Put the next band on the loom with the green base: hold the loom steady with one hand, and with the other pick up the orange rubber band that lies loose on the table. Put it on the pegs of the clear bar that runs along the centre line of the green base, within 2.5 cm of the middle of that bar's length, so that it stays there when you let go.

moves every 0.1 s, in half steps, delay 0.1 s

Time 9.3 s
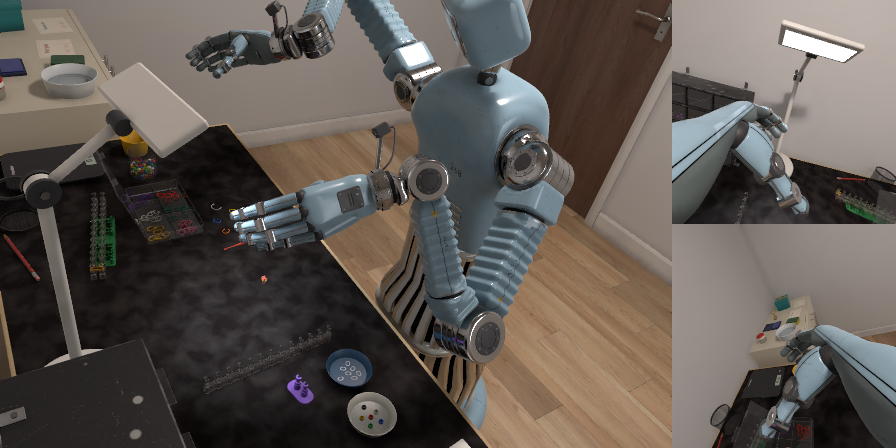C537 R447626543432550446446516583108t516523626i525655627m507655627r489656622l472656603e519586604 L492637436436559550567510573108t516477626i525345627m507345627r489344622l472344603e581679419

hold
Ri499500500m500498500
Ri497500500m499478502r500488503l500497502
Ri494500500m498444491r499453501l502470515
Ri493500500m500427472r500421478l507428508
Ri494500500m502438455r501423450l509412473
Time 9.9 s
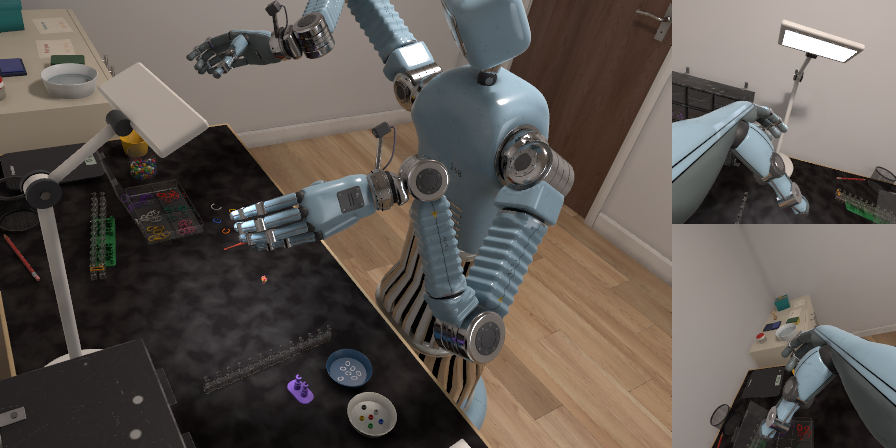C537 R447626543432550446446516583096t516523626i521655627m505616625r488626626l473639613e519586604 L492637436436559550567510573108t516477626i525345627m507345627r489344622l472344603e581679419

Rr501454452l505438449
Rm501489481r502485471l502475456
Rt500500499m500498493r501498495l501496480
Rt500499499r501499497l502500496
